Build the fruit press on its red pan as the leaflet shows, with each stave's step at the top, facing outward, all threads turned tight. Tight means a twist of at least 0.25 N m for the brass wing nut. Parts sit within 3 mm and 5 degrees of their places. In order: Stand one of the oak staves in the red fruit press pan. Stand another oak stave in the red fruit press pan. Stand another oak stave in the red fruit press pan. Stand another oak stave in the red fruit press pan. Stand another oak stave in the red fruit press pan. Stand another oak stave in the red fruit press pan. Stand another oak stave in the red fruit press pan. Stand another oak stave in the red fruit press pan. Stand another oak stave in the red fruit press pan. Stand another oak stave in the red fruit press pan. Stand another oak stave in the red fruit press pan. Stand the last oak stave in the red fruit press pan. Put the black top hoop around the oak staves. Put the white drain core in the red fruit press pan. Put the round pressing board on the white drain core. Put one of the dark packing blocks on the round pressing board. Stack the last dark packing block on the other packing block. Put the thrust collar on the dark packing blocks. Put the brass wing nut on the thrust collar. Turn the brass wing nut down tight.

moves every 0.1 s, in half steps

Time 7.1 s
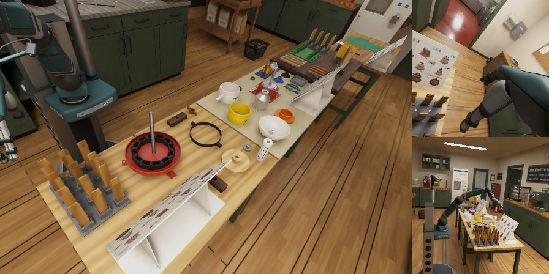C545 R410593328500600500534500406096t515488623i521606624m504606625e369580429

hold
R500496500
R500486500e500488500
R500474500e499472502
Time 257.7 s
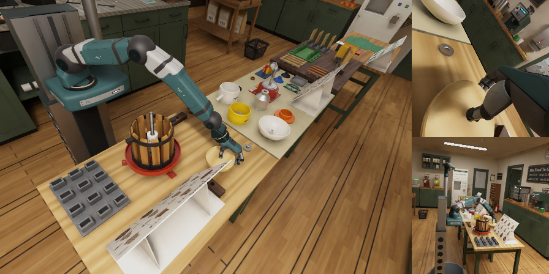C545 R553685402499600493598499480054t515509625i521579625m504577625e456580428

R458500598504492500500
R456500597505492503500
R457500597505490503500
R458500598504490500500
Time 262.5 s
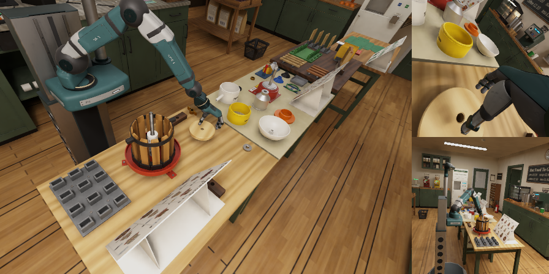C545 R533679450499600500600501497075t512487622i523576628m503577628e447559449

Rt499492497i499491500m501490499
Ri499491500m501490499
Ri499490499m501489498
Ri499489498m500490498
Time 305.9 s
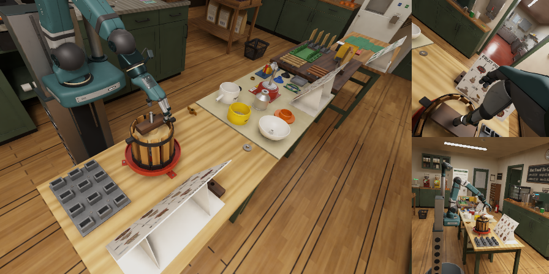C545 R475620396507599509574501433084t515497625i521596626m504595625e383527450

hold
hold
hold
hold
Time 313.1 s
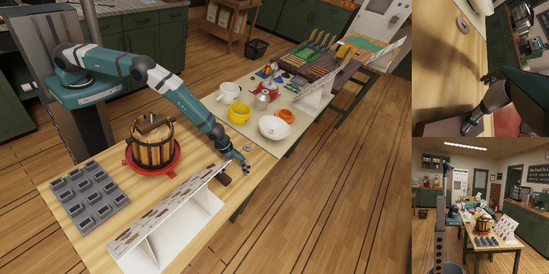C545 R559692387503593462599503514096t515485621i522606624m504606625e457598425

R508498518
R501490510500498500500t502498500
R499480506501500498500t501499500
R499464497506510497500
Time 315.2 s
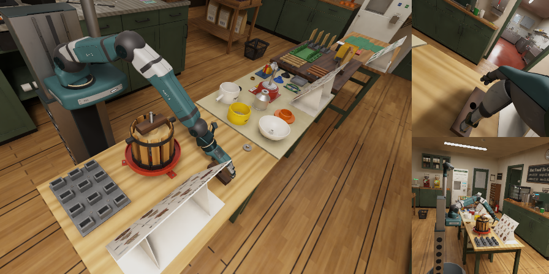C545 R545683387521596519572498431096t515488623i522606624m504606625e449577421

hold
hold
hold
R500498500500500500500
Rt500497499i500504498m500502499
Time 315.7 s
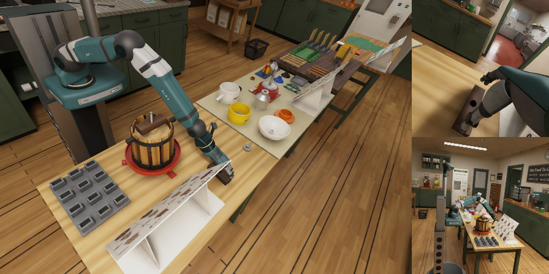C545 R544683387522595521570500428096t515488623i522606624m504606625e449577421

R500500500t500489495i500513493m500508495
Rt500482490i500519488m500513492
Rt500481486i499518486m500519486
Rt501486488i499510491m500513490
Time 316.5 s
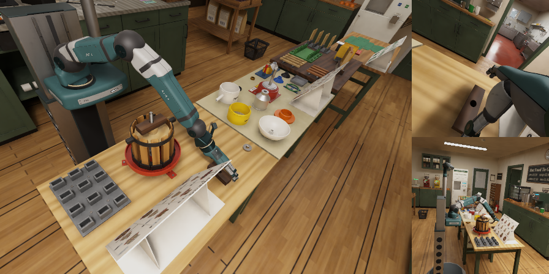C545 R544683387522595521570500428096t515464606i521630607m504630609e449577421

R500516500t500504505i500494505
R499530502t500504504
R499542502t500501501i500499500m500499500
R499542502t500503501i500497502m500498501
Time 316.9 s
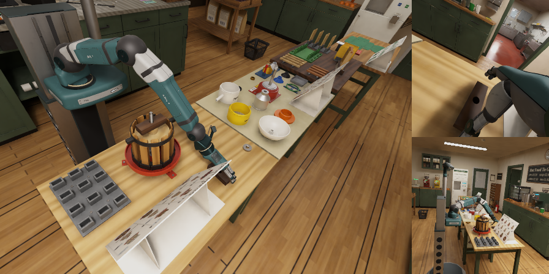C545 R544690387522595521570500428096t515468611i521624611m504625612e450580421

R499542502t500500501i500500501m500500501
R500534500t500501501i500499501m500499501
R500520500t500505503i500496502m500497501
Rt500500499i500500499m500500499
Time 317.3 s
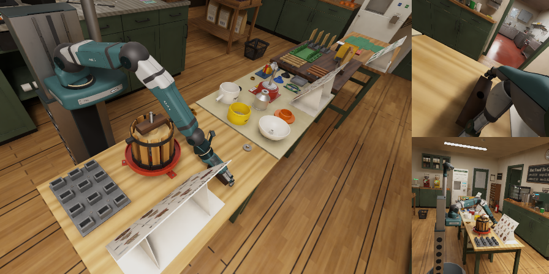C545 R544695387522595521570500428096t515470612i521622613m504624614e452585420

R498500499t500499500i500502499m500501500
Rt500497499
Rm500501500
R500500500
Rt500505503i500494504m500495504
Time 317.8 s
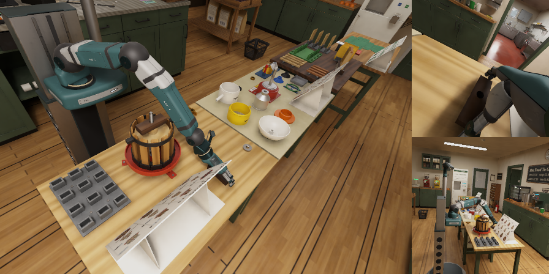C545 R544695387522595521570500428096t515469612i521624612m504625613e452585420

hold
Ri500495504m500494504
Ri500496503m500494504
Ri500496503m500495503
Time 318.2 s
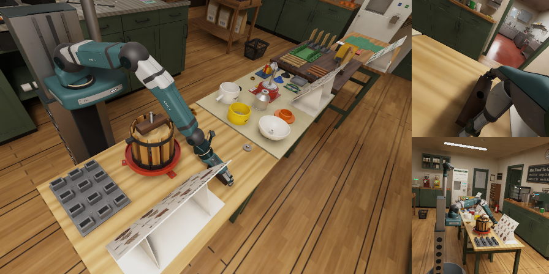C545 R544695387522595521570500428096t515474615i521618617m504618618e452585420

Rt500502501i500495504m500495504
Rt500503502i500495503m500495503
Rt500504502m500495503
Rt500503502i500499500m500494503
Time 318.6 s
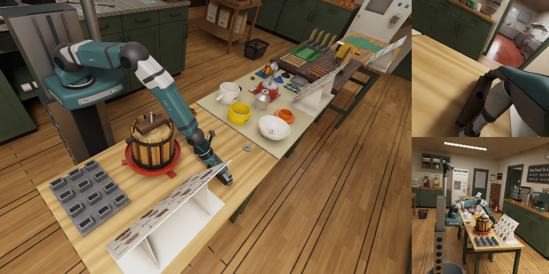C545 R544695387522595521570500428096t515476617i521613620m504612623e452585420

Rt500501500i500498501m500499500
Rt500506503i500493503m500498500
Rt500513504i500488504m500495500
Rt500519506i500486504m500493501
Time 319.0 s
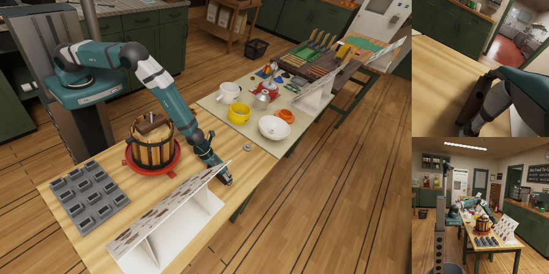C545 R544695387522595521570500428096t515479618i521612621m504611623e452585420

Rm500493501
Rt500516505m500492501
Ri499487504
Rt500515504
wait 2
R499476497
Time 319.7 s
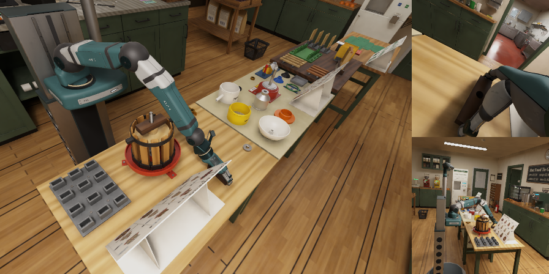C545 R544695387521595521570500428096t516481619i521612620m504612622e452585420

R499448497t498513504i500485505
R501412498
R500392500
R500378500
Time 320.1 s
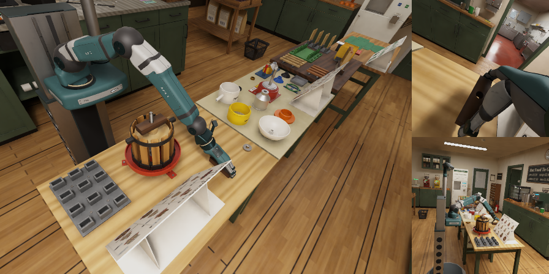C545 R544677387522595521570500428096t515480619i521612620m504611622e448575422

R499376502
R497376501
R489380503
R471384507
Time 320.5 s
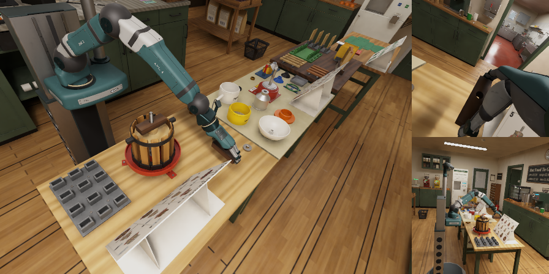C545 R543655387522595521570500428096t515480619i521612620m504611622e440560425

R450394511500502500500
R425410515500504500500
R407430519502504501500
R394446521502506501500
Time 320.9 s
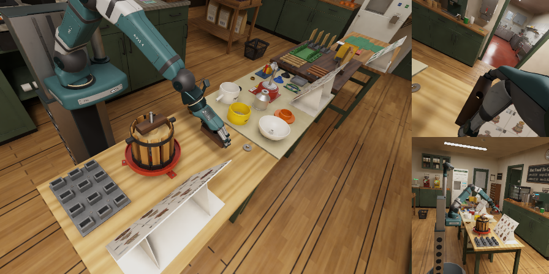C545 R527635390523595520568499426096t515480619i521612620m504611622e425544431

R389458522500506500500
R384462522500506500500
R384464522502506501500t499513504i499485505m500491502
R384464522502508501500
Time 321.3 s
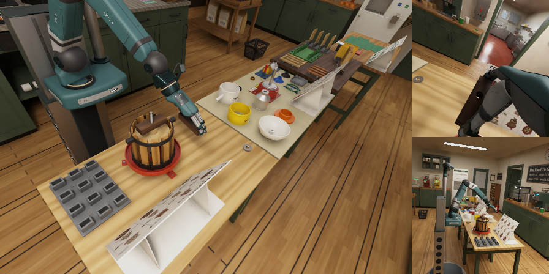C545 R503627395525595519564499423096t515480619i521612621m504611623e406532438

R384464522502508501500
R384464522502508501500
R384464522501510503500
R390466521502510501500
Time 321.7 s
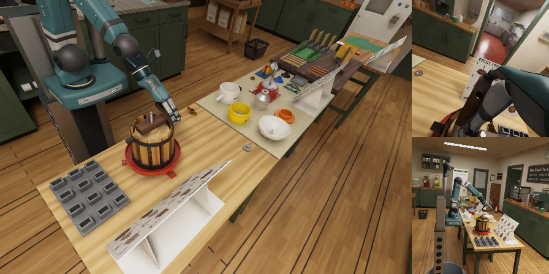C545 R480619400527595518559499419096t515479619i521612621m504611623e384527449

R400474519502510501500
R429500513
R458524506501504503500
R484526500t500513503m501491501
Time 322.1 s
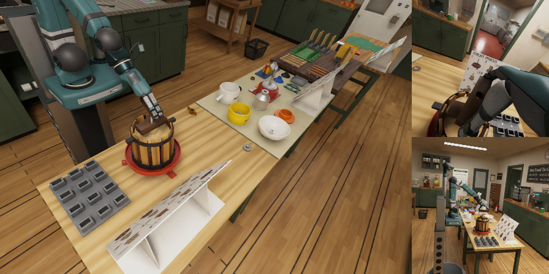C545 R467620402527595517555499416096t515480619i521612621m504611623e371527457

R494512499
hold
hold
Rt498511503
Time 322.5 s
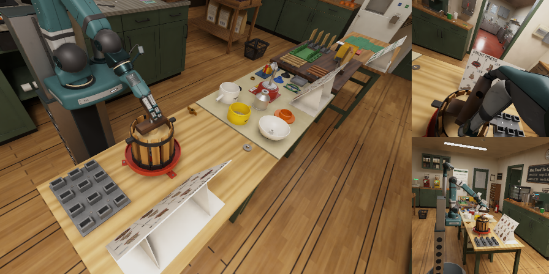C545 R467621402527595517555500416096t516481619i521613621m504611623e371527457

hold
R500502500t498509503m501491502
R499512502t498508502i499486504
R499524502499500497500t498507502i499487504m501492502
R499528502t498507502i499488504
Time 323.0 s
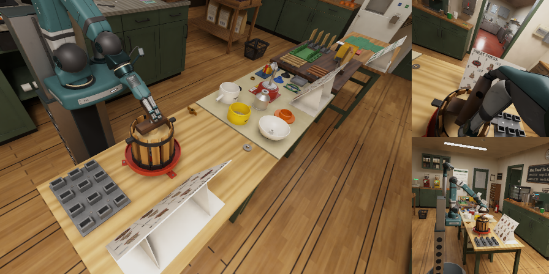C545 R467623402528595517555499416096t515480619i521612621m505611623e372526457

R500526500t498506502
R500528500
R500532500t499506502m500493501
R500530500495490509500
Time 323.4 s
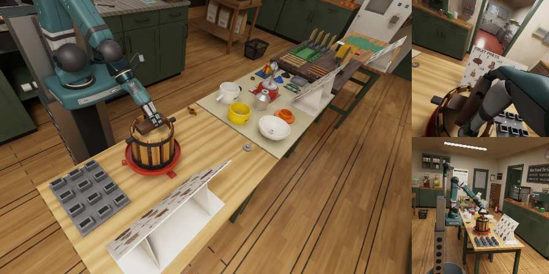C545 R467629403528594517555499416096t515479619i521612621m505611623e376526454

R502524501488478516500i499489504
R503516502482468520500
R503512502482464520500
R502516501487474515500
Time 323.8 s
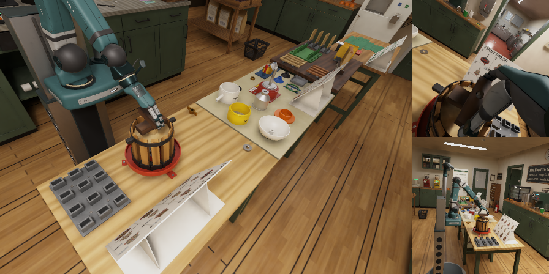C545 R467634403513599511570498429096t515479618i521612621m505611623e380526451

R500522500493486508500
R500518500
hold
hold
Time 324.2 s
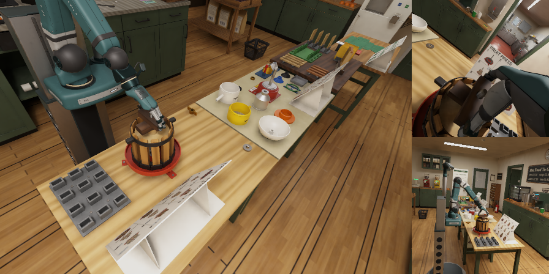C545 R467636403509599508575499434096t515479618i520612621m505611623e383526450

hold
Rt500505502i500491503m500495501
Rt500502500i500497501m500498500
Rt500499499i500501499m500501499
Rt500497498i500503498m500503498
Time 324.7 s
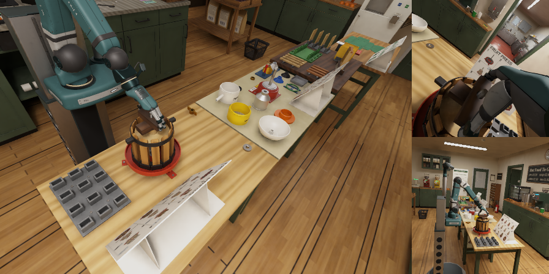C545 R467637403509599508575499433096t515478617i520614620m505612622e383526450

Rt501495497i500505497m500505497
Rt501490493i500510492m500510492
Rt499493495i501507494m499509493
Rt499498498i501504497
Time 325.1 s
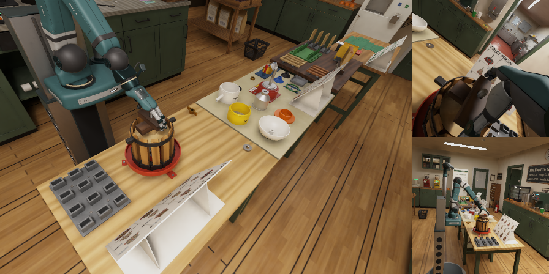C545 R467637403509599508575499433096t515468611i521622613m505622615e383526450

Rt499502501m499502499
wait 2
Ri500499500
hold
R500498500
R500482500
R500464500
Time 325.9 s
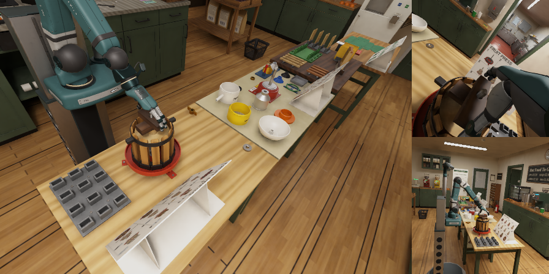C545 R467636403509599509575499433096t515470613i521622613m504623615e382526450

R500440500
R500428500
R500434500
R500452500
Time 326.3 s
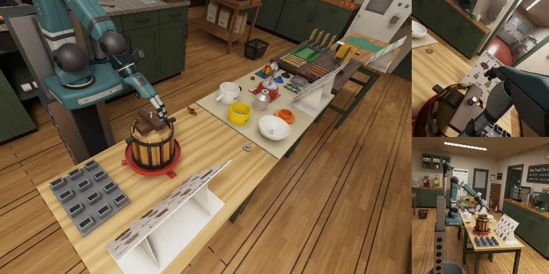C545 R467623403509599508575499433096t515470613i521622613m504623615e374526455

R501474498
hold
R500500500
hold
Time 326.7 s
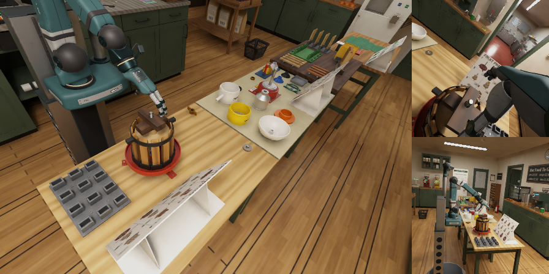C545 R467620403509599508575499433096t515470613i521622613m504623615e372526456

B501500500
B510500500
B525500500
B538500500
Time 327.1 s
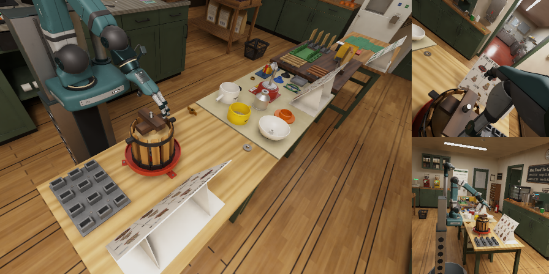C545 R471619399509599508575498433096t515470613i521622613m504623615e376526454

B541500499
B533500499
B518500499
hold
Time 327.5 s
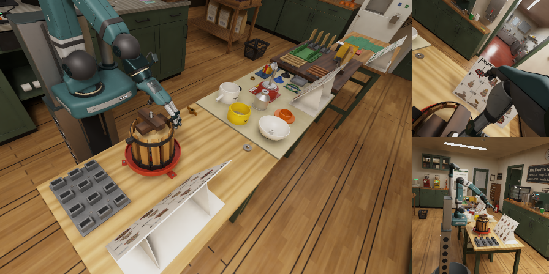C545 R480620391509599509574499433096t515470613i521622613m504623615e386526445

hold
hold
hold
hold
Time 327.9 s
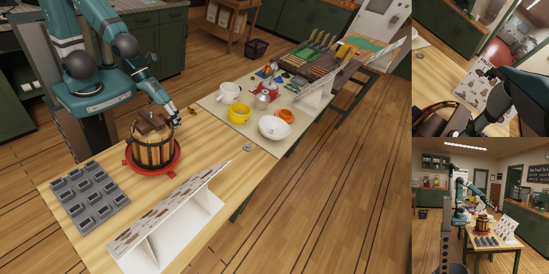C545 R480620391509599508574499433096t515470613i521622613m504623615e386526445

hold
hold
hold
Rt500501501i500500501
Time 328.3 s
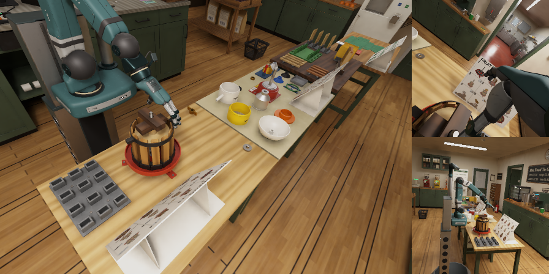C545 R480620391509599508575499433096t515471613i521622613m504623615e386526445

Rt500504503i500496504m500498502
Rt502508506i500492507m500493505
Rt502513508i500488508m500488508
Rt500513507i500488507m500487508
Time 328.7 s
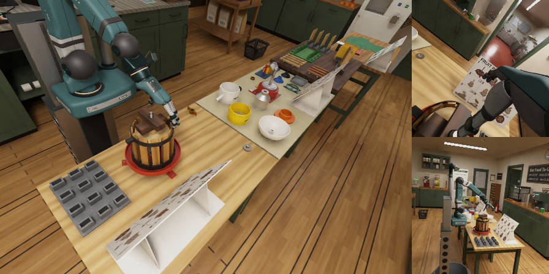C545 R480620391509599508575499433096t516481620i521613621m504614621e386526445

Rt502509505i500491505m500490506
Rt500505502
Rt499502501m500498501
hold
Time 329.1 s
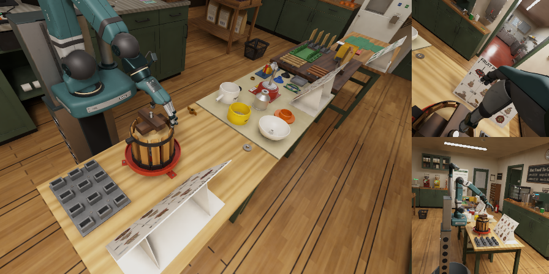C545 R480620391509599508575499433096t516487623i521606624m504607625e386526445

hold
R518512508500494500500t499513502i500484502m500488500
R541526516499488502500t500514502
R569544528499482502500t500513501i500487501m500488500
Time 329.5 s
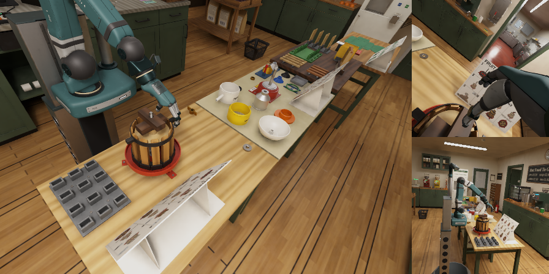C545 R485623393508599508578499438081t515498625i521591626m504596625e389526443

R588556536497478501500i500492500m500488500
R600564542497474501500t500504500i500498500m500495500
R605568545496474500500i500498499m500495500
R607568546496476500500t500501498i500498500m500497500
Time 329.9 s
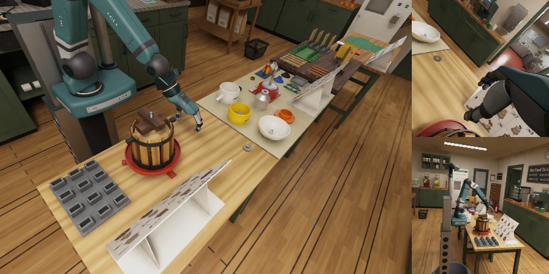C545 R505636401505600507588499452068t515504625i521587625m504588625e409528434

R606568548498478499500t500497500i500499500m500498500
R606566548498480499500t500509500i500492500m500494499
R606566548497480498500t500503500i500499500m500499500
R606566548497480498500t500501499
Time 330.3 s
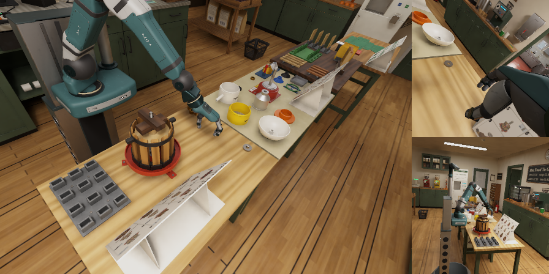C545 R526650409503600506594499466060t515509625i521583626m504584625e431537430

R607568546497482498500t500499499i500501499m500501500
R607568546497482498500t500501500i500502500m500501500
R605568545497484498500i500501500
R604566547497484498500t500501500
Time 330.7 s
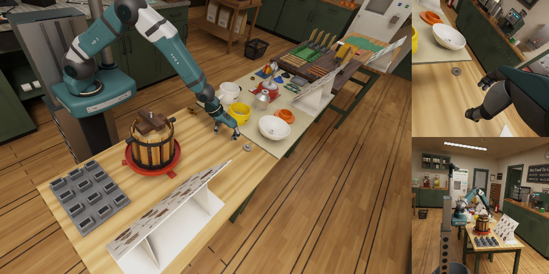C545 R548664418502600504597499477062t515509625i521585625m504585625e450551430

R605566545497486498500
R605566545497486498500
R605568545497486498500
R602566543497486498500
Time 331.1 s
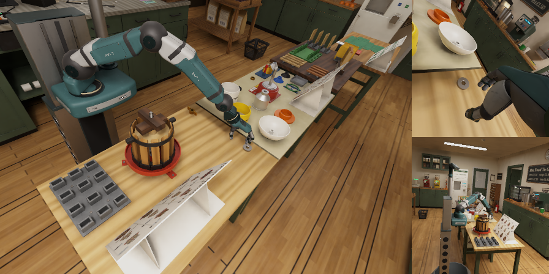C545 R569678427501600501599499488061t515509624i521585625m504585625e466572433

R596562542497488498500
R576548531497492498500
R554532523499494497500
R528514511
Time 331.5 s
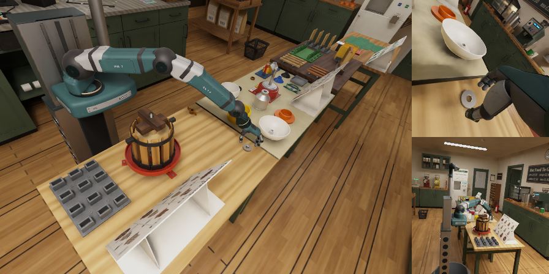C545 R582686432501600500600499493061t515509624i521585625m504585625e474594436

R511504504
hold
R500500500
hold
hold
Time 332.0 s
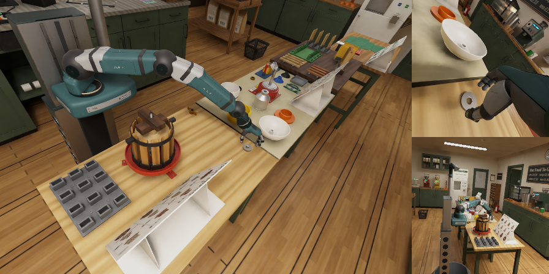C545 R584687433502600500600498493061t515509624i521585625m504585625e475596436

R500518500
R501538503
R501548503
R499540502
